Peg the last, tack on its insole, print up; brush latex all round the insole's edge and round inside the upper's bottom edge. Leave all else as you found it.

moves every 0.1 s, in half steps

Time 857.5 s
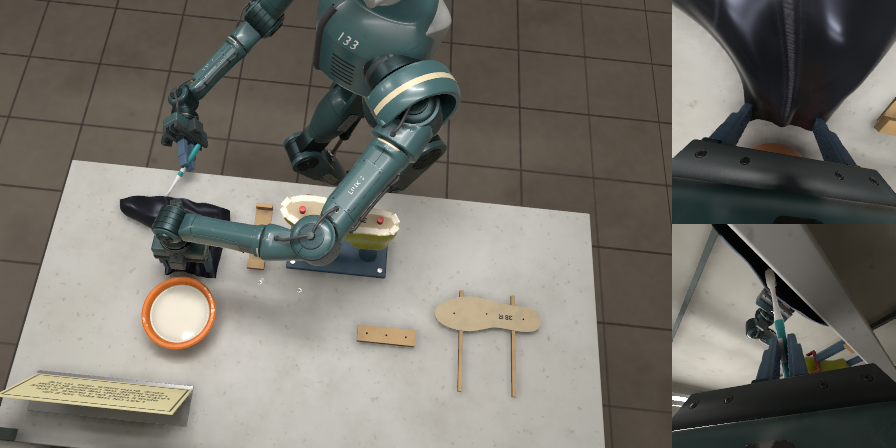C568 R424821416516480403555583492011e468812520 L428835357499600491600501491085e501764349

R464504501497502494500
R464502501496504496500
R464502501498504496500
R464500501499504494500
R462500501497504494500
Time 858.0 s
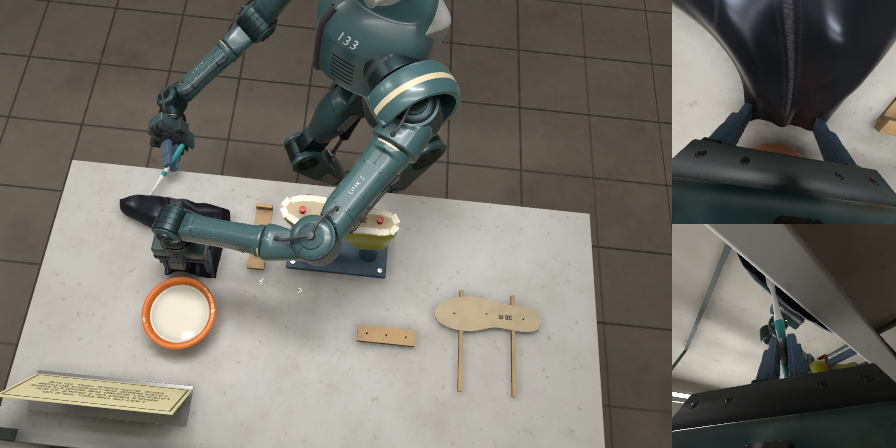C568 R414822416512477403559580488011e464810514 L428835357499600491600501491085e501764349

R464502499496502496500
R466502497498502496500
R468500497499502494500
R470502499497504494500
R474502498
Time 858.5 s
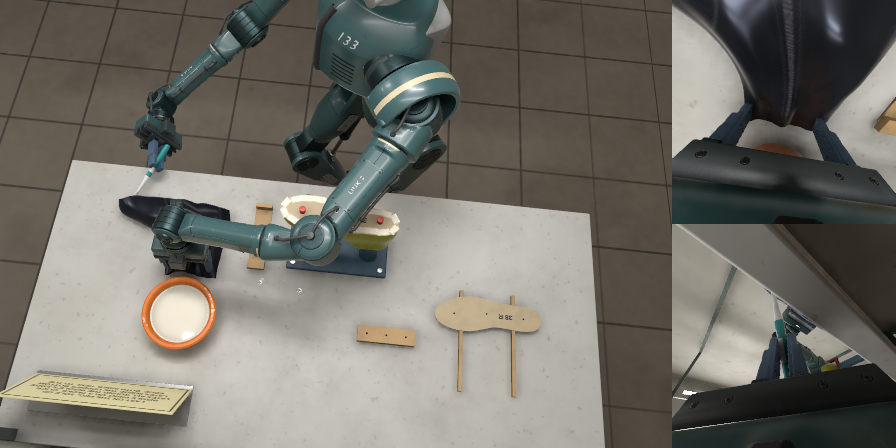C568 R405822416508474404563576484011e459807507 L428835357499600491600501491085e501764349

R482502498498502498500
R490502499
R504500498500500500500
R514500499502498504500
R522504502507496513500
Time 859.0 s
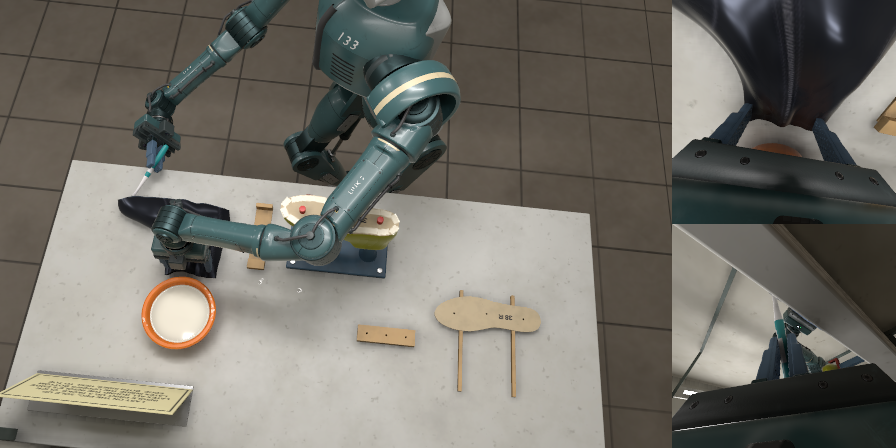C568 R405822416509475404562577485011e458806506 L428835357499600491600501491085e501764349

R526508504512492521500
R529510511517490530500
R526510518519488534500
R522508528519490532500
R517506534517490530500
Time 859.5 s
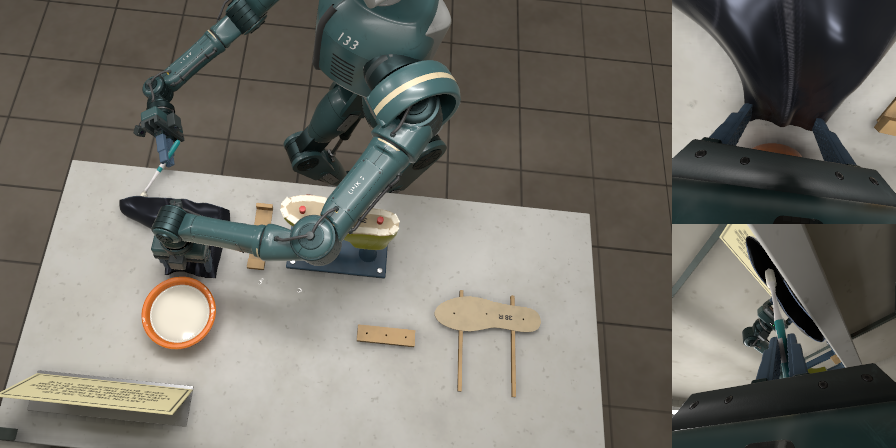C568 R412825421522495403538593504011e457806517 L428835357499600491600501491085e501764349

R515504533515492531500
R513504529515492533500
R512508521517492540500
R513510511518494550500e499490536
R514508503519494556500e501490534
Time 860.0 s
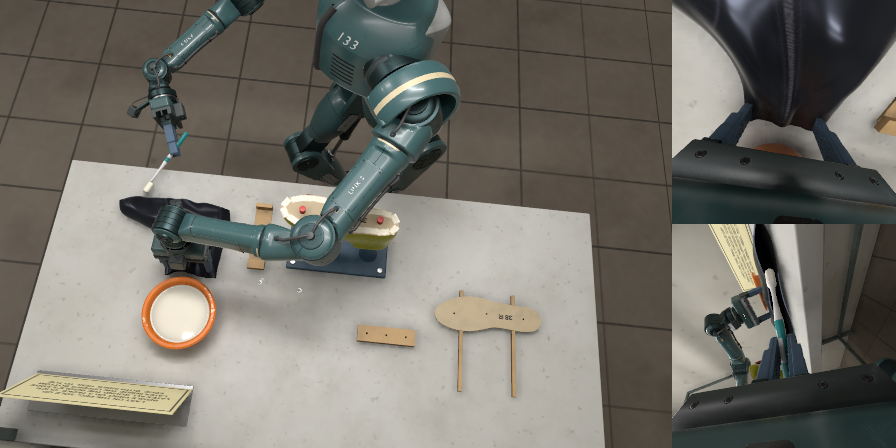C568 R416827426525521405498598521011e456803529 L428835357499600491600501491085e501764349

R514510501519494558500
R512510499519494558500
R510510499519496558500
R508508501517496556500
R508506501516494552500
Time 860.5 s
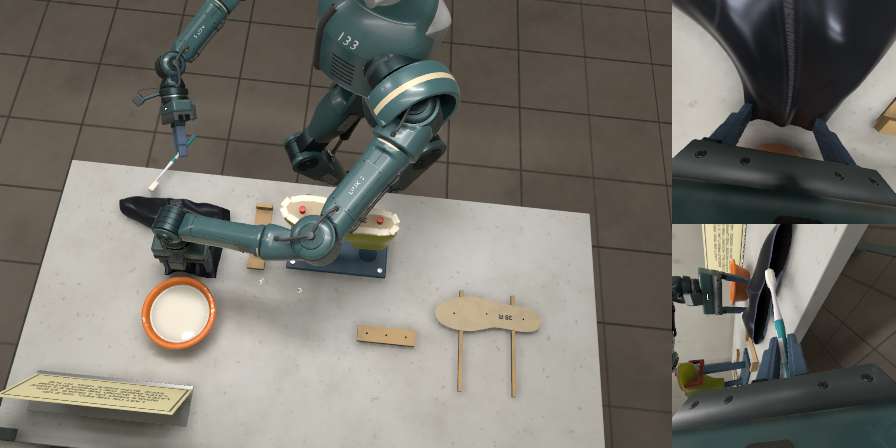C568 R420829426510547412447577536011e455798538 L428835357499600491600501491085e501764349

R506504499513496539500
R504504500508498525500
R502502500503498512500
hold
hold
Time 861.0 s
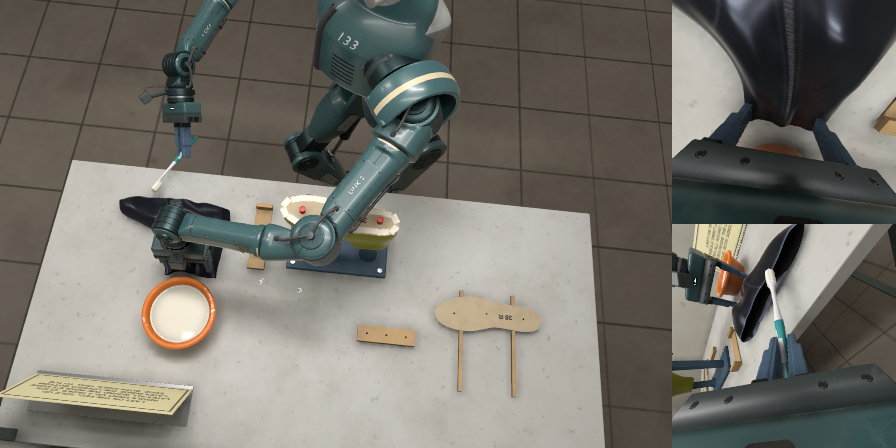C568 R421830426503552415434565538011e454796540 L428835357499600491600501491085e501764349

R498500500501498512500
R496500500500494526500
R494500499500492540500
R492500499499488552500
R494500497499486558500
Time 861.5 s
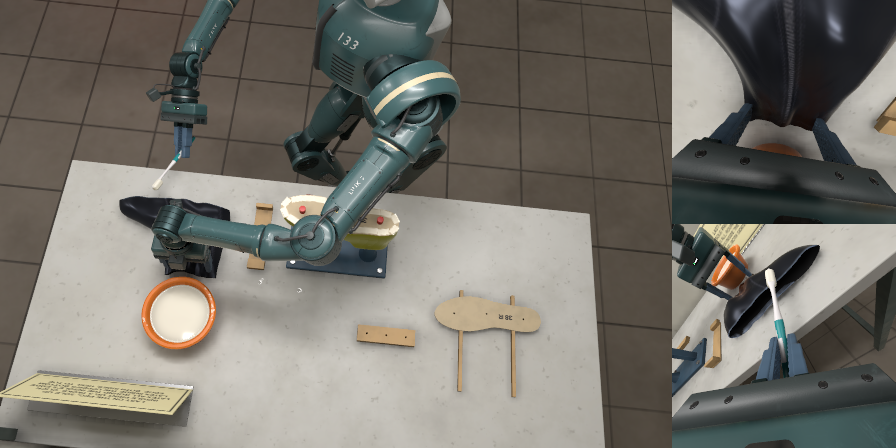C568 R419829426491551414413538532011e455796542 L428835357499600491600501491085e501764349

R494498499499486558500
R492496499499488558500
R494498497499488556500
R496498498498490546500
R496498500499492532500
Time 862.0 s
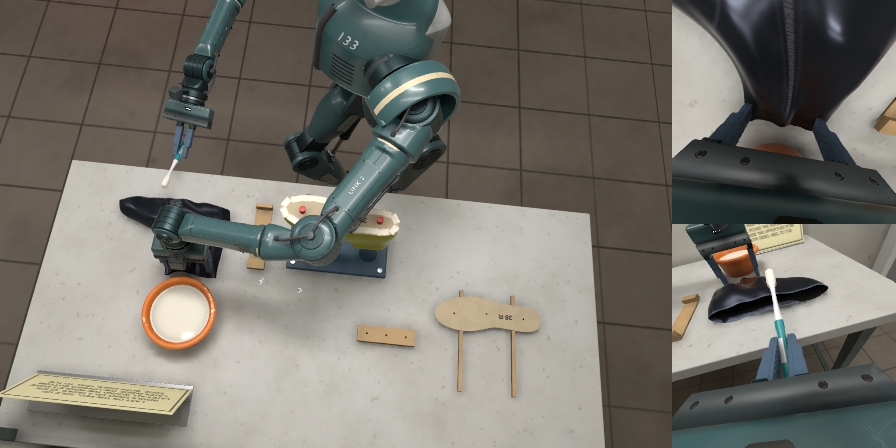C568 R418829426477541412403492522011e458797544 L428835357499600491600501491085e501764349

R498500500500496518500
R498500498499498506500
R500500498
hold
R502500500502500496500
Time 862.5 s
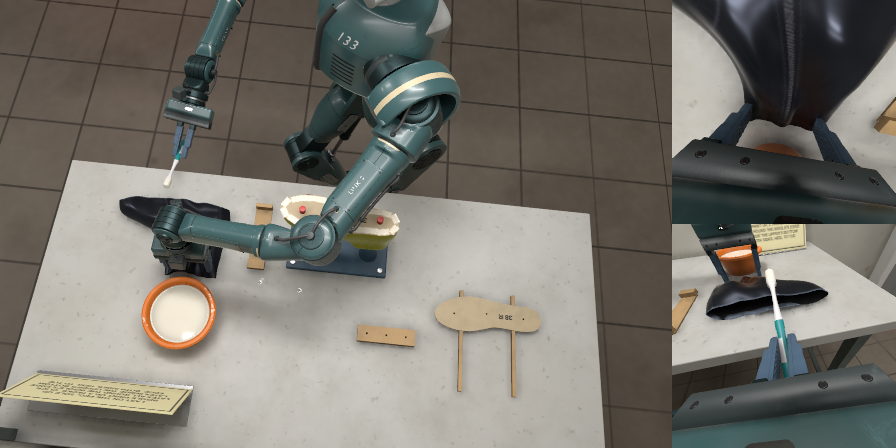C568 R418828426476540412403487520011e458797544 L428835357499600491600501491085e501764349

R510502501509498485500
R520502502519496472500
R530502503528492460500
R538502503534490453500
R542500504537490449500
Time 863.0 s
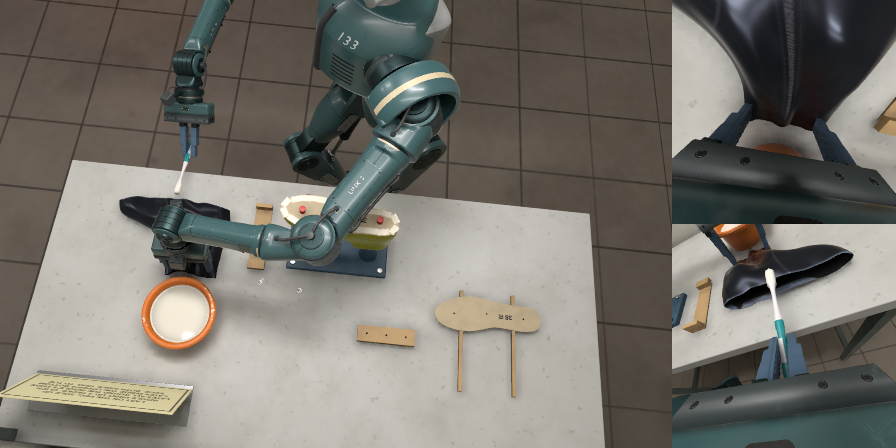C568 R425829427499564423402516514011e451793541 L428835357499600491600501491085e501764349

R542500504535490447500
R540498504531492447500
R536498497527492448500
R530500483515496447500
R523500468503502448500
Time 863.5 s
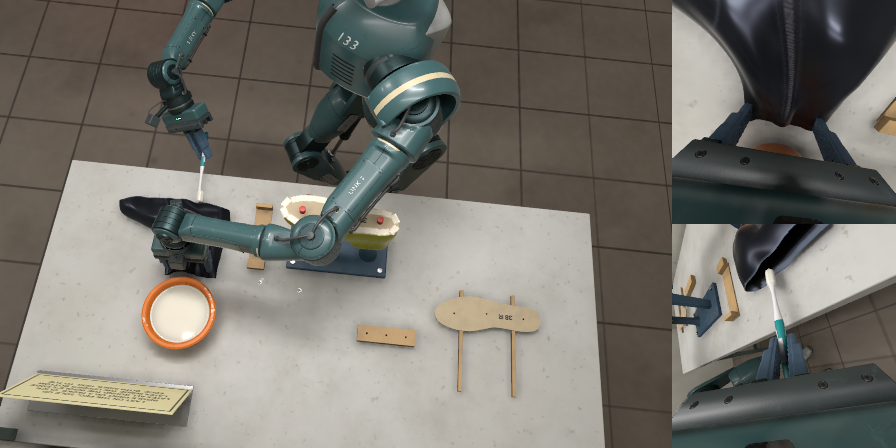C568 R435829425539570440421559516011e444790528 L428835357499600491600501491085e501764349

R521500468498504456500
R524502474497502466500
R528502480498500478500
R529502487499498488500
R527502492500496498500
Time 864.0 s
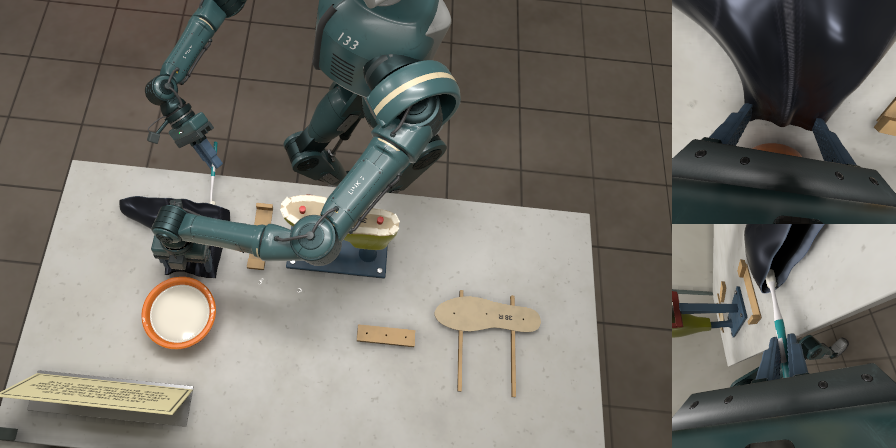C568 R442829419555558439437576515011e446794520 L428835357499600491600501491085e501764349

R523502494501496508500
R517504493500494518500
R510504495500494528500
R504506498500492544500
R498506500501492556500
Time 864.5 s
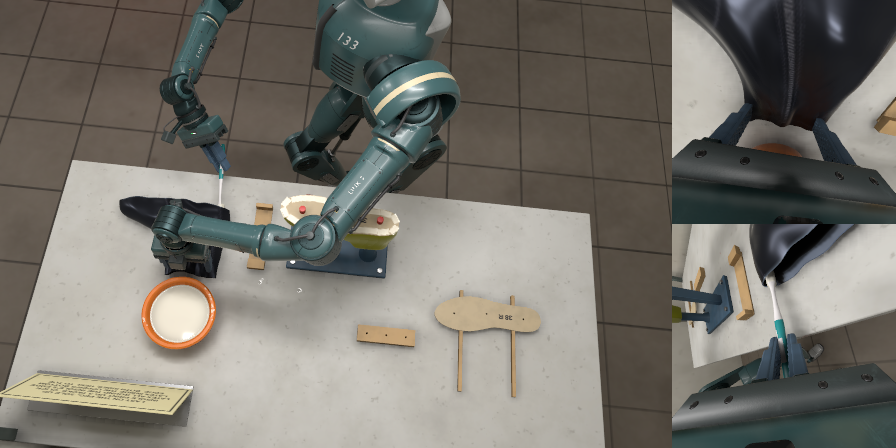C568 R446830418539571442417555511011e445793522 L428835357499600491600501491085e501764349

R494506499503492562500
R494506499503490562500
R492504501503490562500
R488502503503492560500
R490502501503494553500
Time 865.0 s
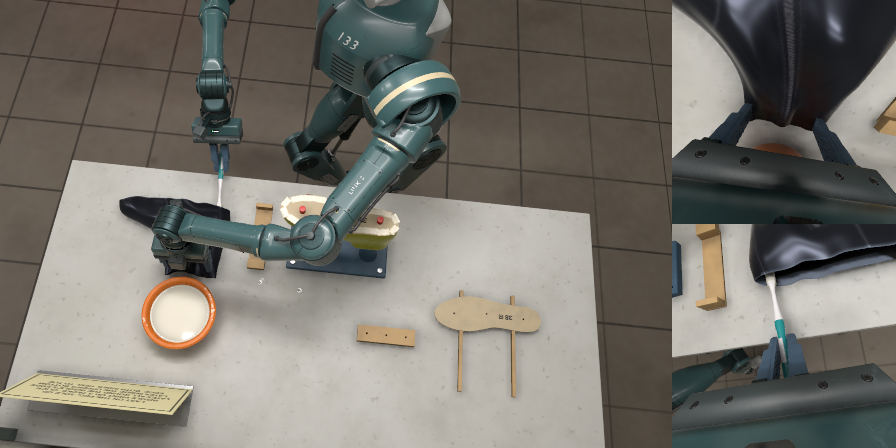C568 R444831419497584445400500504011e443789524 L428835357499600491600501491085e501764349

R490500501504496543500
R486500503504498524500
R482502504
R486504505502502500500
hold
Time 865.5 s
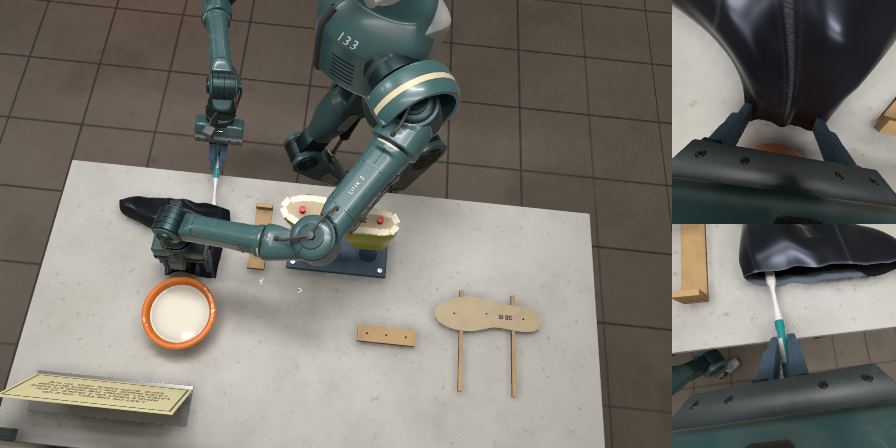C568 R441831420485583447401484503011e442789524 L428835357499600491600501491085e501764349

hold
hold
R490502501
R478504502502502500500
R468500503502504500500
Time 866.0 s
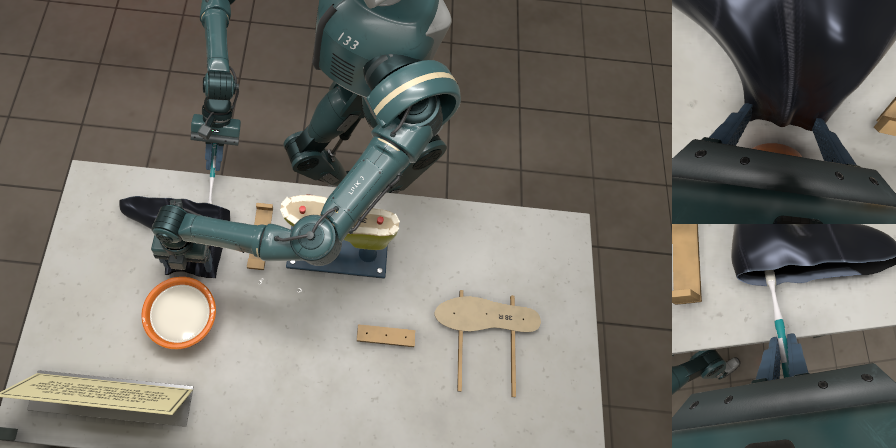C568 R438831420484584447401484504011e442789524 L428835357499600491600501491085e501764349

R464494503502506500500
R453492504502508500500
R446494503500508500500
R440496503500508500500
R439500505500508500500
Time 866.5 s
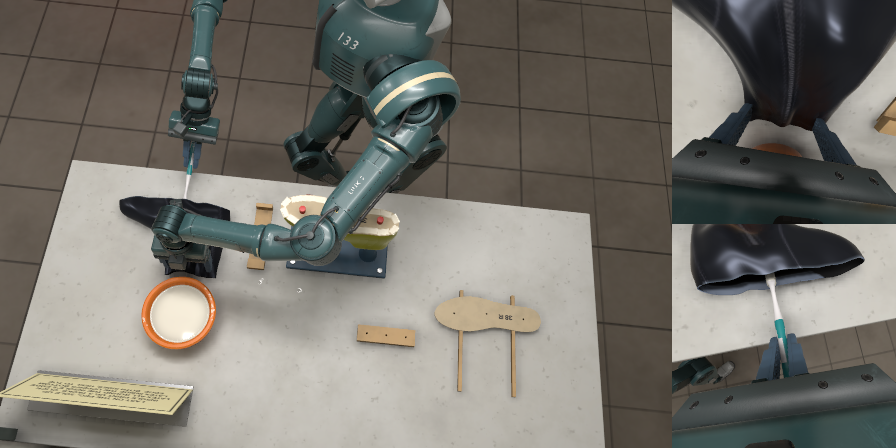C568 R424830421481584450402484511011e440786524 L428835357499600491600501491085e501764349

R444502503500508500500
R447504503500508500500
R456508502500506500500
R460510502502504500500
R466508501502504500500
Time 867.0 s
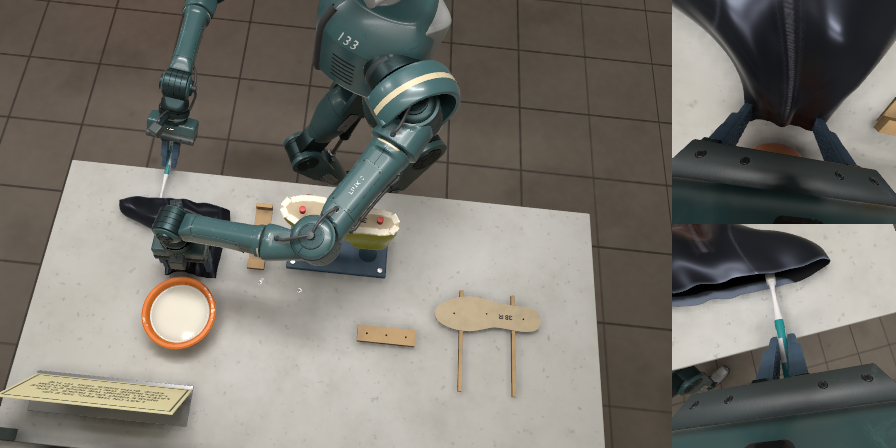C568 R411831422478584451403485517011e439784523 L428835357499600491600501491085e501764349

R468506501502506500500
R468502501504506500500
R468500501504504500500
R466502501502504500500
R466502501502506500500
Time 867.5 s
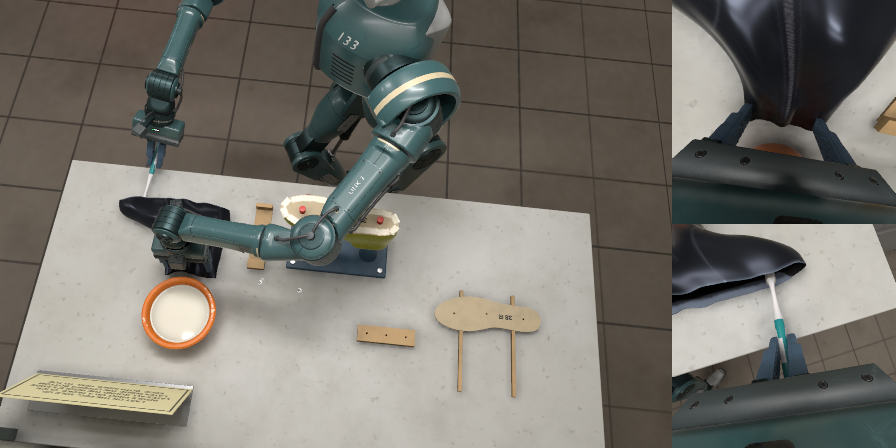C568 R402832422476585453404484521011e438783520 L428835357499600491600501491085e501764349

R464500499502506500500
R464496497500506500500
R464494497500504500500
R468496497500504500500
R484498499
